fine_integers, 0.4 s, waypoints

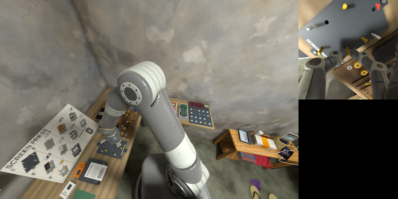R 311 391 58, 9 8 -99, 80 59 12, 4, tips 0 -14 176, 30 111 168, 0 13 178, -30 111 168. Base. Camera 19 153 832, 67 -3 -74, -5 -100 0
31063,39096,5780,13945,27542,1703,437,0,-1430,17600,3034,11060,16797,0,1337,17810,-3034,11057,16788,0,0,0

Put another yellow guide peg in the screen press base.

31066,39074,4783,13959,27533,1705,0,0,-1185,17516,3034,11113,16730,0,851,17592,-3034,11138,16705,-3,0,-4
